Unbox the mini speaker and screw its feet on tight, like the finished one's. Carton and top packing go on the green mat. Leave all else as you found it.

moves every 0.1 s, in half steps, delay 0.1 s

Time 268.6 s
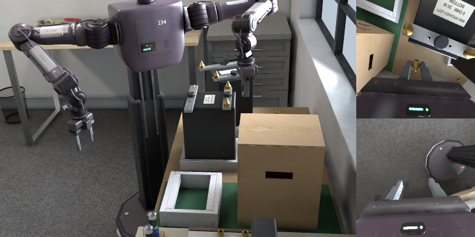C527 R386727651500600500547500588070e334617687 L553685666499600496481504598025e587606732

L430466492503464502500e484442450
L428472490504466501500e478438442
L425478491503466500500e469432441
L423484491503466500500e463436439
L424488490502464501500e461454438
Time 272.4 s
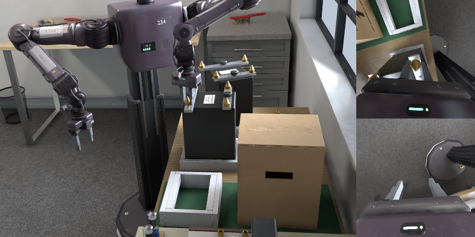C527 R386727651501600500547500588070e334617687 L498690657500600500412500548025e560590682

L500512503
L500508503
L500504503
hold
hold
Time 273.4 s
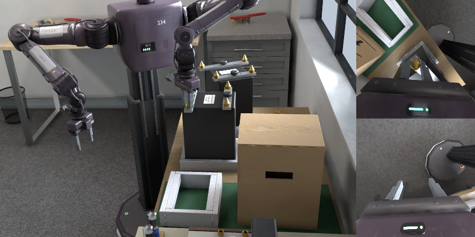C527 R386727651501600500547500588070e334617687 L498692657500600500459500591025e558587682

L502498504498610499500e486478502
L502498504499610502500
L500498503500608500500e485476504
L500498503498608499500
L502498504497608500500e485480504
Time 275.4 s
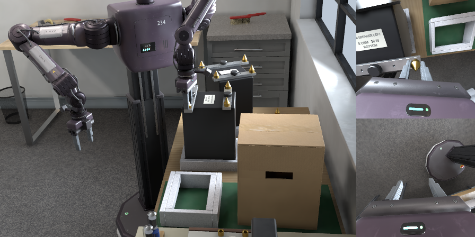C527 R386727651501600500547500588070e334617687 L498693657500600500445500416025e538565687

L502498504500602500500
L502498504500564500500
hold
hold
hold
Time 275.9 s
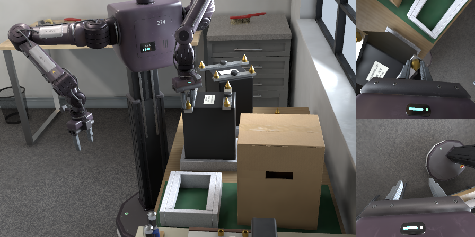C527 R386727651501600500547500588070e334617687 L498693657500600500408500461025e535563687

L500498503500500500510
hold
hold
hold
L502500501499476502500
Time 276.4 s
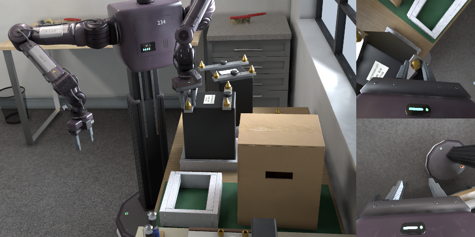C527 R386727651501600500547500588070e334617687 L498692657500600501408500461035e535563687

L502498501500436500500
L503498502500406500500
L502498501500398500500
L500498503500398500500
L500500503500398500500e517516493
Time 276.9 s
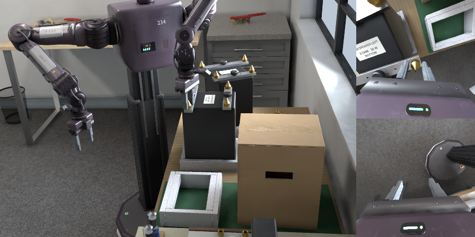C527 R386727651501600500547500588070e334617687 L498692657499600500465500406035e542568686

L500500503500396500500
L500498503500396500500
L500498503500398500500
L503500502500398500500e515520493
L502500504501396498500
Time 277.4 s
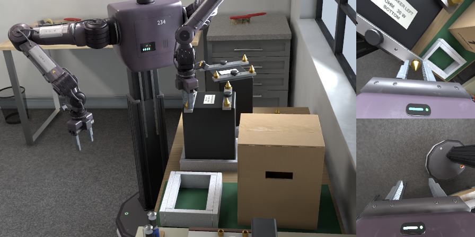C527 R386727651501600500547500588070e334617687 L498692657499600500558500419035e548573685

L500498503501396498500
L500498503500398500500
L500500503500398500500e515518496
L500500503500396500500
L500498503500398500500
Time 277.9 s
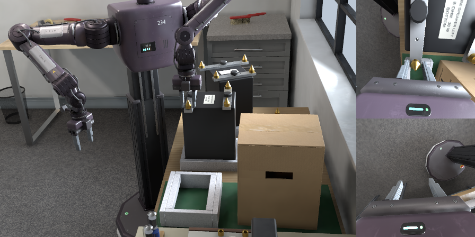C527 R386727651501600500547500588070e334617687 L498692657500600500600500504035e553579683

L502500504500398500500e511518495
L500500503500396500500
L500498503500398500500
L500498503500398500500
L503500502501396498500e509518494
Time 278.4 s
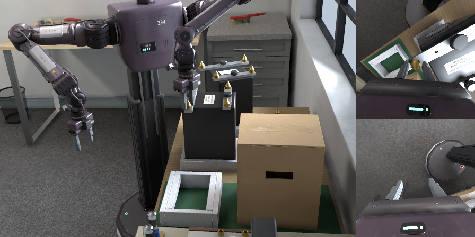C527 R386727651501600500547500588070e334617687 L498692657500600500553500585035e557585682

L502500504501396498500
L500500503500398500500e508516496
L500500503500398500500
L500498503500396500500
L500498503500396500500e507518497
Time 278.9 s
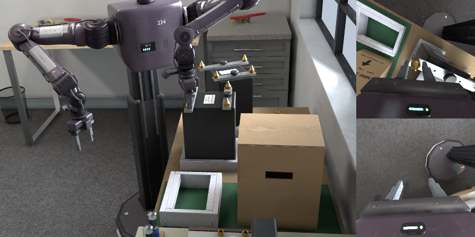C527 R386727651501600500547500588070e334617687 L498692657500600500458500591035e560590681

L500500503500398500500
L500500503500398500500
L500500503500420500500e507510497
L502498501500462500500
L502498501
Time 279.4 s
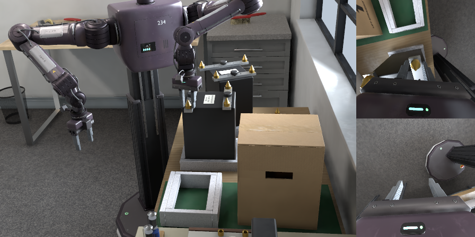C527 R386727651501600500547500588070e334617687 L498692657500600500407500538035e561593681

hold
L500500503500500500482
hold
hold
L502498504
hold
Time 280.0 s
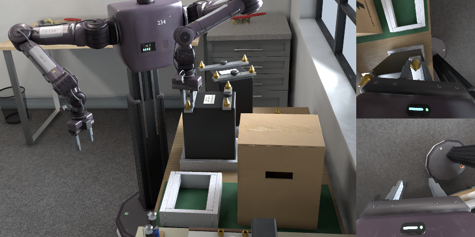C527 R386727651501600500547500588070e334617687 L498692657500600500407500537025e561593681

hold
L502498504499524502500
L502498504499568502500
L502498504500596500500e492482501
L502498504500604500500
L502498504500606500500
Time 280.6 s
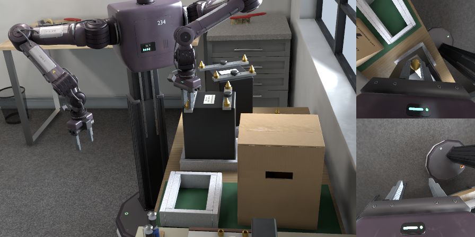C527 R386727651501600500547500588070e334617687 L498692657500600500448500585025e560591681

L502498504500608500500e487478501
L502498504500608500500
L502498504498606499500
L502498504500606500500e486478502
L500498503500608500500
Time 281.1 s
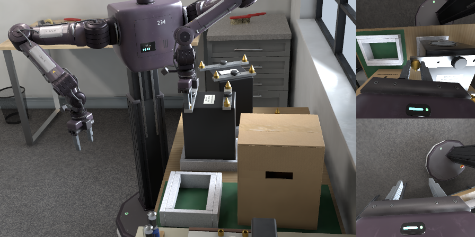C527 R386727651501600500547500588070e334617687 L498692657500600500545500589025e557585682

L502498504499606502500e485478504
L500498503499606502500
L500498503497606500500
L500498503497608500500e484478506
L500498503499608502500
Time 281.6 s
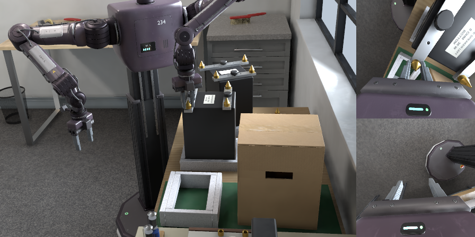C527 R386727651501600500547500588070e334617687 L498693657500600500600500509025e553579683

L500498503500606500500
L500498503500606500500e480478503
L500498503499606502500
L500498503499606502500e479478505
L500498503500606500500
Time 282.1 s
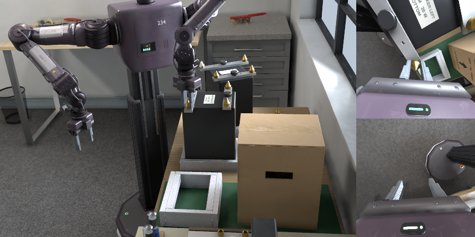C527 R386727651501600500547500588070e334617687 L498693657500600500560500420025e548573684

L500498503500606500500
L500498503500606500500e478480506
L500498503500608500500
L500498503500608500500
L500498503499606502500e474480506
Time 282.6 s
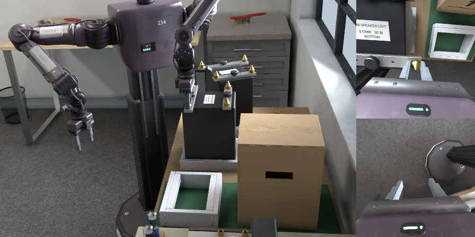C527 R386727651501600500547500588070e334617687 L498693657500600500464500407025e542568686

L500498503499606502500
L500498503500606500500
L500498503500606500500
L500498503499582502500
L500498503499540502500
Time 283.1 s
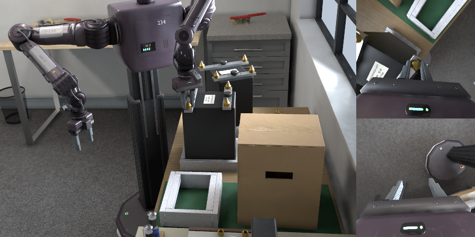C527 R386727651501600500547500588070e334617687 L498693657500600500404500474025e535564687

hold
hold
L500498503500500500510
hold
hold
hold
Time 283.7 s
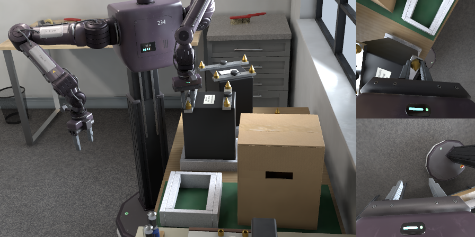C527 R386727651501600500547500588070e334617687 L498693657500600500402500478025e535563687

hold
hold
L502500504500492500500
L502500504500456500500e507504497
L502500504500418500500
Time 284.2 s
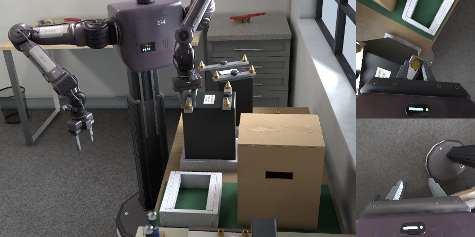C527 R386727651501600500547500588070e334617687 L498693657500600500404500472035e536564687

L502498501500400500500
L502498501500398500500
L500500503500398500500e522518494
L500500503500396500500
L500498503500396500500
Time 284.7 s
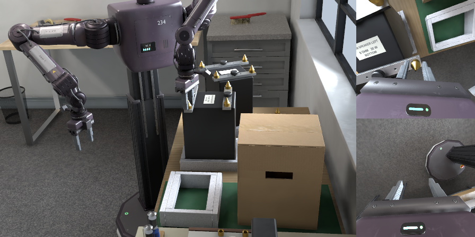C527 R386727651501600500547500588070e334617687 L498693657500600500466500406035e543569686

L502498504500396500500e520518492
L502500501500398500500
L502500501500398500500
L500500503500398500500
L502498504501396498500e513518495
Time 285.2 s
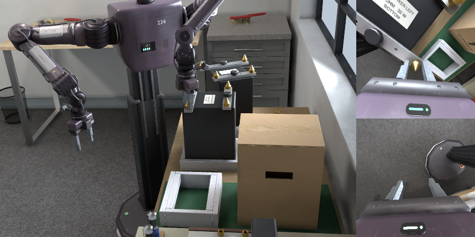C527 R386727651501600500547500588070e334617687 L498693657499600500560500420035e549575684

L500498503501396498500
L500500503500398500500
L500500503500398500500e513518495
L502500504500398500500
L500498503500398500500
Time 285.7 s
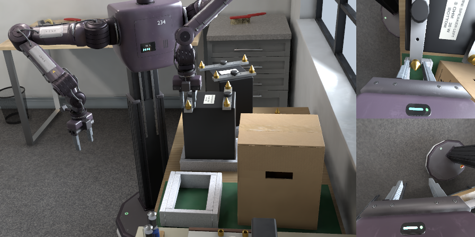C527 R386727651501600500547500588070e334617687 L498693657500600500600500505035e554580683

L500498503500396500500e511520495
L500500503501396498500
L502500504501398498500
L500498503500398500500e510516497
L500500503500396500500
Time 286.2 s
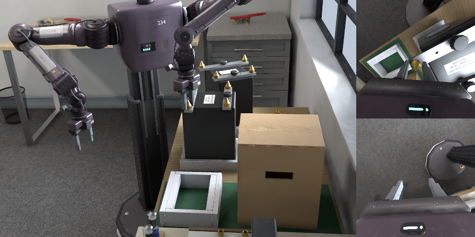C527 R386727651501600500547500588070e334617687 L498693657500600500551500586035e557585682

L502500504500396500500
L502500504500404500500
L502498501500442500500
L502498501500480500500
hold
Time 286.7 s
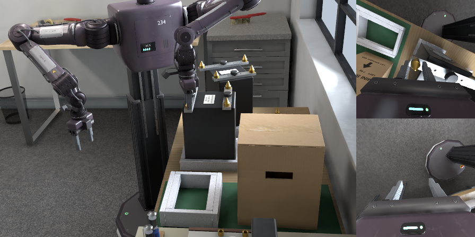C527 R386727651501600500547500588070e334617687 L498693657500600500478500598035e560590682

L499500504500500500482
hold
hold
hold
hold
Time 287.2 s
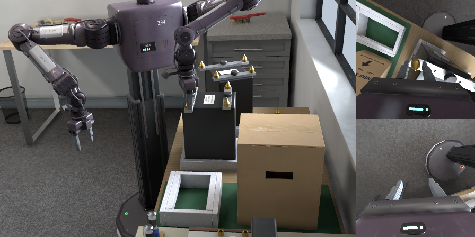C527 R386727651501600500547500588070e334617687 L498693657500600500478500598026e559590681

hold
L500498503500508500500e493492500
L500498503500544500500e490484500
L500500503500582500490
L500500503500600500500
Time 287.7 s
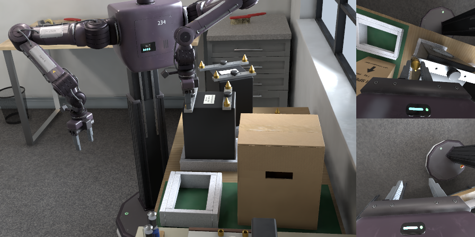C527 R386727651501600500547500588070e334617687 L498693657500600500510500599025e558587682

L500500503499602502500e488480503
L500500503499602502500
L500498503497604500500
L500498503497604500500e488480503
L500500503499604502500
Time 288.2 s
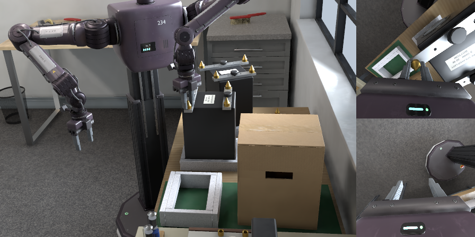C527 R386727651501600500547500588070e334617687 L498693657500600500588500547025e554582682

L500500503499602502500
L502498504499602502500e484478506
L502500504499604502500
L502500504500604500500
L502498504500602500500e482480504
